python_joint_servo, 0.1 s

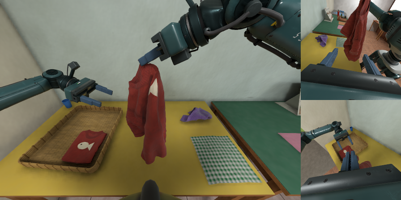R joints 108 39 -68 117 -86 59 -152, 413 16 537, 43 74 -52, 87 -50 1, 3. L joints 87 60 -86 85 159 -78 -83, 465 189 378, -18 -93 -31, -98 18 1, 77. Torso joints 444. Base. Head 0 35. Camera 117 0 609, 82 0 -57, 0 -100 0
right.servo_j([1.891, 0.686, -1.191, 2.035, -1.509, 1.025, -2.651])
right.gripper.move(0.003)
left.servo_j([1.526, 1.055, -1.493, 1.482, 2.783, -1.355, -1.451])
left.gripper.move(0.077)
torso.move(0.444)
base.move(0.000, 0.000, 0.000)
head.move(0.000, 0.611)

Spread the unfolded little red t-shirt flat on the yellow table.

right.servo_j([1.890, 0.687, -1.190, 2.035, -1.506, 1.025, -2.654])
right.gripper.move(0.000)
left.servo_j([1.509, 1.046, -1.482, 1.510, 2.802, -1.336, -1.451])
left.gripper.move(0.072)
head.move(0.000, 0.612)
